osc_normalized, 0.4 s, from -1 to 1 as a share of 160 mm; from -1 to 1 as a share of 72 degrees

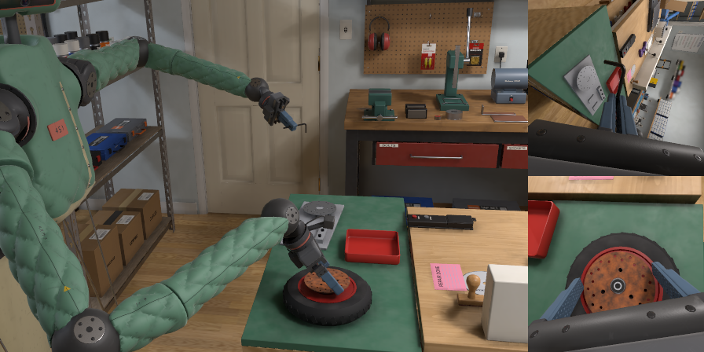R 830 -150 77, 56 14 -82, 25 -97 0, 110. L 716 531 251, 63 -60 -48, 28 -40 87, 4. Base. Camera 798 -1341 809, -9 93 -37, 100 9 -4

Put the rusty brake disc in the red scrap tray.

[-0.014, -0.001, -0.004, 0.000, 0.000, 0.000, -0.27, 0.000, 0.000, 0.000, 0.000, 0.000, 0.000, 1.00, 0.000, 0.000, 0.000]
